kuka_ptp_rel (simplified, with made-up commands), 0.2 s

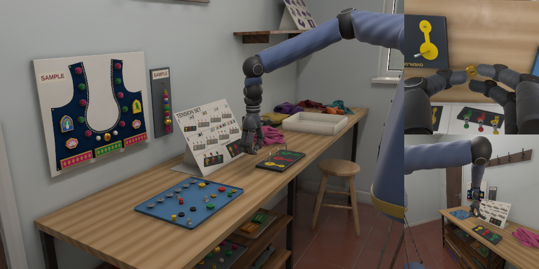R joints 104 48 -121 104 -68 4 53, 747 -349 98, 0 0 -100, -1 100 0, 7, tips 0 -18 159, 15 17 161, -15 6 159. Torso joints 730. Camera 3 915 581, 61 -75 -26, -78 -62 -4

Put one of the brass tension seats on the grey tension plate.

PTP_REL {A1 0.41, A2 3.88, A3 -0.67, A4 -0.90, A5 0.00, A6 0.15, A7 -5.10}
GRIP(0.0)
SET_torso({t1 2.2})
